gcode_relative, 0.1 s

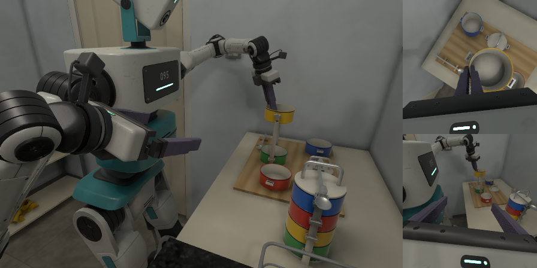R 267 -212 329, 16 93 -33, 95 -23 -18, 128. L 440 379 235, 30 22 -93, 60 -80 0, 5. Base. Camera 484 -606 507, -32 87 -38, 94 35 1

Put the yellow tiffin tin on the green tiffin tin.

T2 G91 G1 X0.1 Y0.3 Z-7.7 A0.0 B0.0 C0.0 S0.1
